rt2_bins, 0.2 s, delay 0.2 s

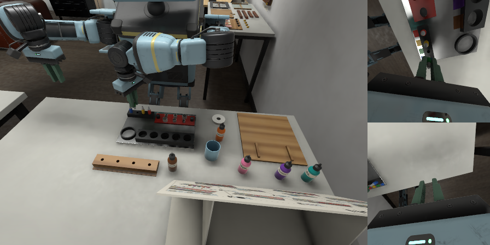R 372 -355 169, 1 0 -100, -5 -100 0, 19. L 376 -70 78, 0 0 -100, 90 -44 0, 11. Base. Camera 925 183 543, -70 -5 -71, -10 100 2

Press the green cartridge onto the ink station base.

0 128 128 128 128 128 128 212 128 132 121 128 128 128 255 128 128 128
